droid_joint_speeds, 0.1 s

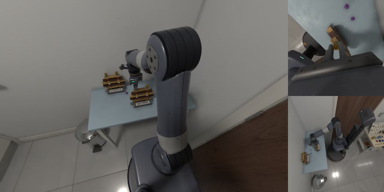R joints -9 28 88 0 64 120, 491 71 194, 0 0 -100, 94 -35 0, 19. Torso joints 462. Base. Head -14 53. Camera 13 135 719, 59 -15 -79, -25 -97 0

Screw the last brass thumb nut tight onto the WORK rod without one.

[0.00, -0.01, 0.01, -0.01, 0.00, 0.53, 0.89, 0.000, 0.000, 0.000, 0.00, 0.00, 0.00]
